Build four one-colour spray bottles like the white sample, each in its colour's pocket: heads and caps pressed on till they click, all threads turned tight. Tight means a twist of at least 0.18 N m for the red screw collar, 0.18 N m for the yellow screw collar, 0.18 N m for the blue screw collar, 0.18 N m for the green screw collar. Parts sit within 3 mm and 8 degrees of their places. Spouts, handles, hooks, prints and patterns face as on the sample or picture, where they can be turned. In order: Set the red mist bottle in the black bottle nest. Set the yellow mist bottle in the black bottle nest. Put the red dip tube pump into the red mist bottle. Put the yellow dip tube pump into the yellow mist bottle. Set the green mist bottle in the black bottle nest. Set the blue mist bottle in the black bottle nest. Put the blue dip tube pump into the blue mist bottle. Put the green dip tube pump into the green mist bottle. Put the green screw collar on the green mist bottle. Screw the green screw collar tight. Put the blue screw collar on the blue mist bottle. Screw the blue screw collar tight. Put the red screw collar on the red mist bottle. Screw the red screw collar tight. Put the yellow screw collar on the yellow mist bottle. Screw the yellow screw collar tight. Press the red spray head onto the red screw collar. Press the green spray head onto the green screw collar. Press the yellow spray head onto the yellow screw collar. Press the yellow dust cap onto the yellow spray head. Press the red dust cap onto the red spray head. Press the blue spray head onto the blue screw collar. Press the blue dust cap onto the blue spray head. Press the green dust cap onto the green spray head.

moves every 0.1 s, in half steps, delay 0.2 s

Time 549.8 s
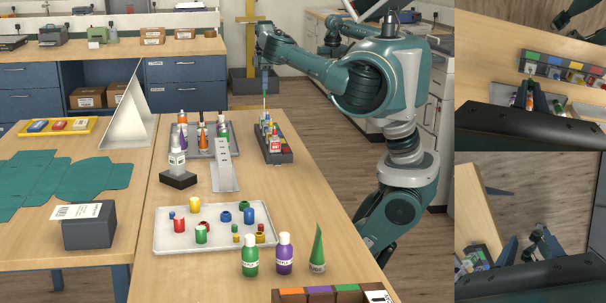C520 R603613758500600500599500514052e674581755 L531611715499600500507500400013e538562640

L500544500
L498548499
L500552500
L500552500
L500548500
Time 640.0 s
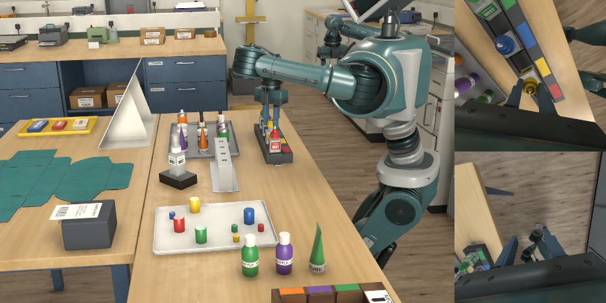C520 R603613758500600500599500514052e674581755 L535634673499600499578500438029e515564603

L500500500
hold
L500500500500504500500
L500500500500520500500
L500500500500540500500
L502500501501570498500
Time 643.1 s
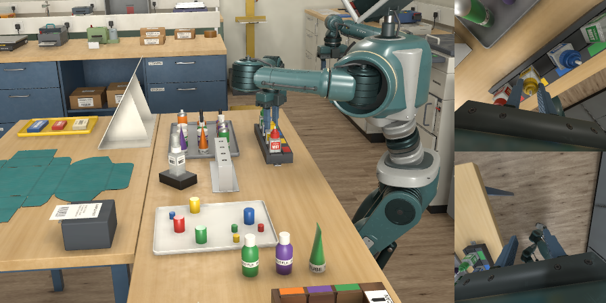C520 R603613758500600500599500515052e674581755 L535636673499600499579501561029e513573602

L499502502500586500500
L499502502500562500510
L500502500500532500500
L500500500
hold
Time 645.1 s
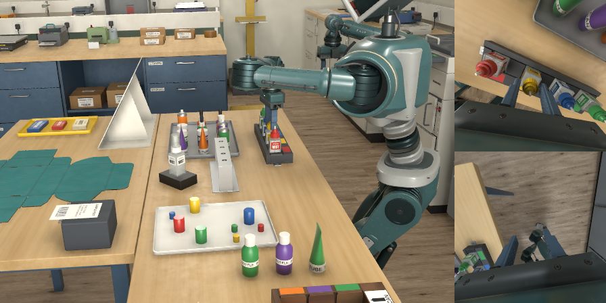C520 R603613758500600500599500514052e675581755 L535636673499600499463500593039e513573602

L500500500500382500500
L500500500500382500500
L500500500500382500500
L500500500500382500500
L500500500500384500500
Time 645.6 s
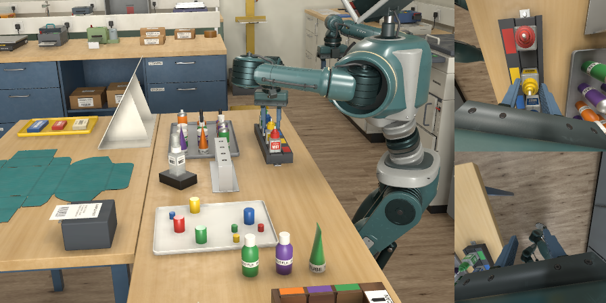C520 R603613758500600500599500514052e674581755 L535636673499600499401500513039e514571602

L500500500500384500500
L500500500500384500500
L500500500500382500500e502488501
L500500500500382500500
L502500501500382500500
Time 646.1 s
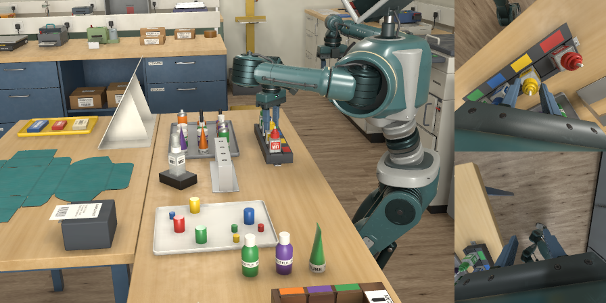C520 R603613758500600500599500515052e674581755 L535636673500600500439500420039e514570602

L500500500498382499500
L500500500498384499500
L500500500500386500500
L500500500500390500500e503484502
L500500500500412500500
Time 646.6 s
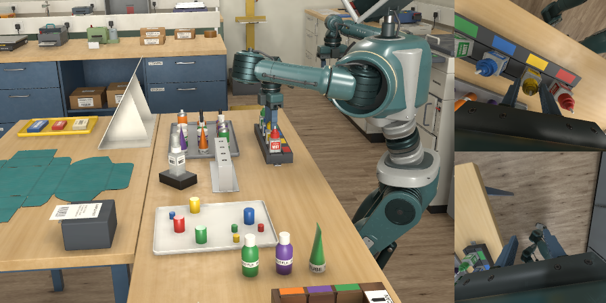C520 R603613758500600500599500515052e674581755 L535636673500600500540500408039e514568603

L500500500500438500461
L500500500500468500500
hold
hold
hold
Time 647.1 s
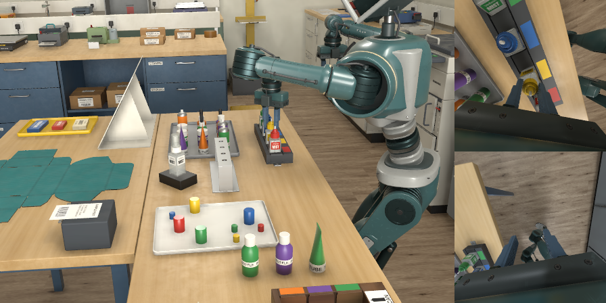C520 R603613758500600500599500514052e674581755 L535636673499600500584500446030e515565603

hold
L500500500500520500500
L500500500500544500500
L500500500500574500500
L500500500500598500500
L500500500500612500500
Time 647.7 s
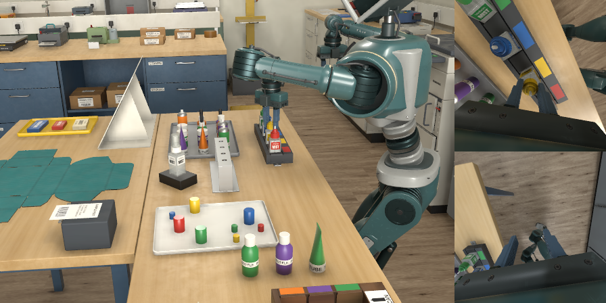C520 R603613758500600500599500515052e674581755 L535636673500600500571500429029e514566603

L500500500500616500500
L500500500502618501500
L500500500502618501500
L500500500500616500500
L500500500500616500500
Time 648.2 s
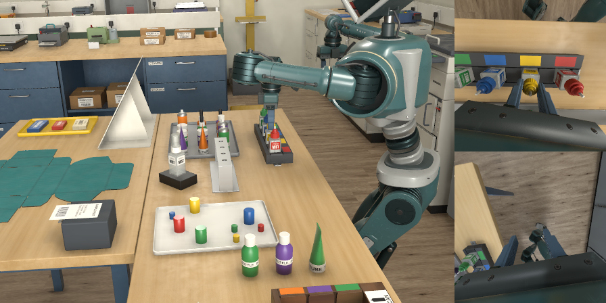C520 R603613758500600500599500515052e674581755 L535636673499600500477499403029e514569602

L500500500500618500500e500502500
L500500500500618500500
L500500500500618500500
L500500500501616498500
L500500500501616498500
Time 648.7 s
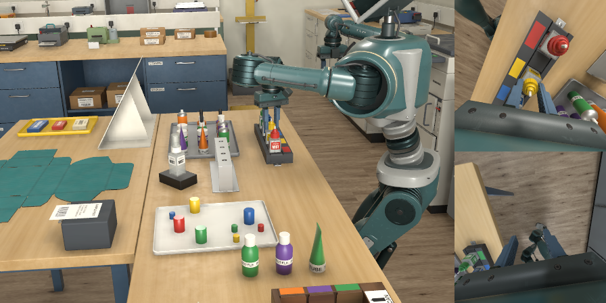C520 R603613758500600500599500514052e674581755 L535636673499600499404499473029e514570602

L500500500501618498500
L502500501500618500500
L502500501500618500500e500498500
L500500500500618500500
L500500500501618498500
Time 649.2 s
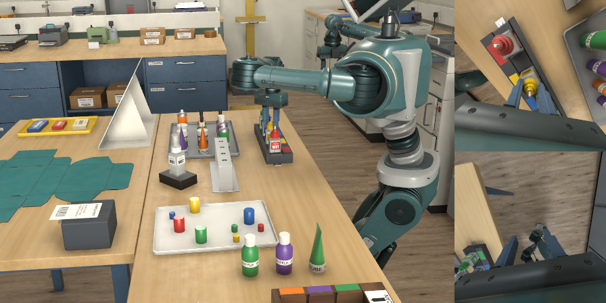C520 R603613758500600500599500515052e674581755 L535637673499600499428500570029e513572602

L500502500501616498500
L500502500500616500500
L500500500500618500500
L500500500500618500500
L500500500500618500500
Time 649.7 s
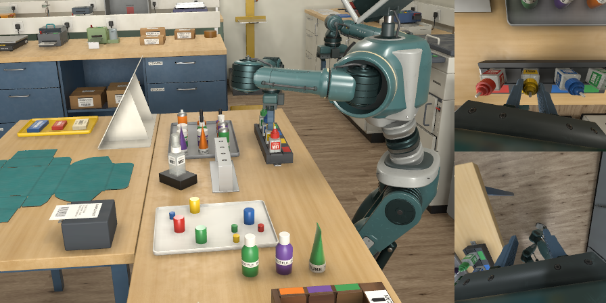C520 R603613758500600500599500515052e674581755 L535637673499600500526500597029e513573602

L500500500500616500500e500498500
L500500500500614500500
L500500500500610500500
L500500500500590500500
L500500500500562500510
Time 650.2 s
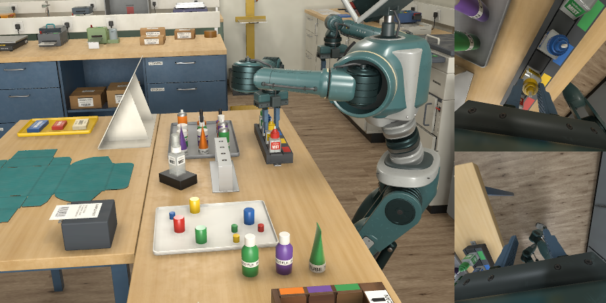C520 R603613758500600500599500514052e674581755 L535637673500600500597500526029e513574602

L500500500499532502509
hold
L500500500500502500500
L500500500500498500500
L500500500500482500500
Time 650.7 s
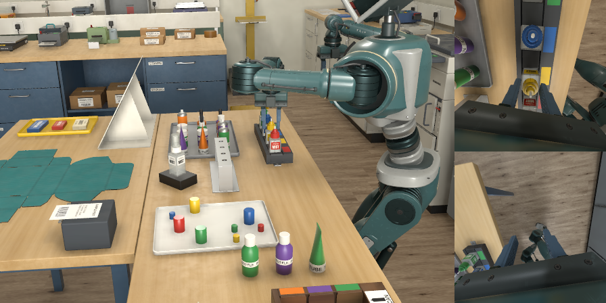C520 R603613758500600500599500514052e674581755 L535637673499600499599501488038e513575602

L500500500500462500500
L500500500500432500500
L501500498500410500500
L501500498500398500500e500492497
L500500500500392500500
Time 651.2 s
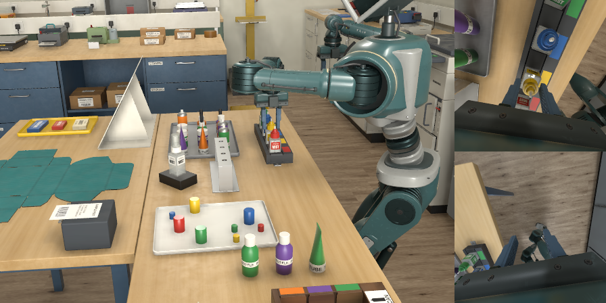C520 R603613758500600500599500514052e674581755 L535637673499600499597501523038e513575602

L499500502500390500500
L500502500500390500500
L500500500500390500500
L500500500500392500500
L500500500500392500500e500492497
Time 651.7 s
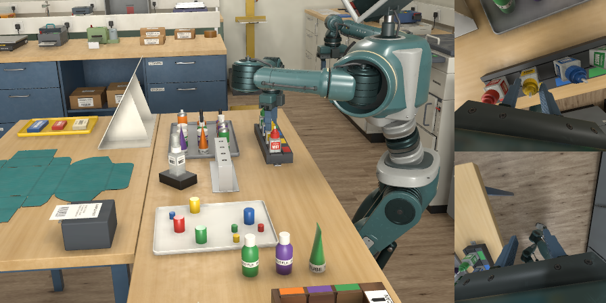C520 R603613758500600500599500515052e675581755 L535637673499600499536501593038e513574602

L500500500500398500500
L500500500500420500500
L500500500500446500462
L500500500500472500500
L500500500500490500500
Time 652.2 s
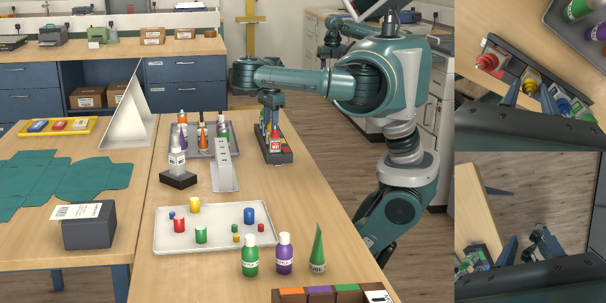C520 R603613758500600500599500514052e675581755 L535637673499600499450500587033e513573602

hold
L500500500500504500500
L500500500500518500500
L500500500500536500500
L500500500500564500500
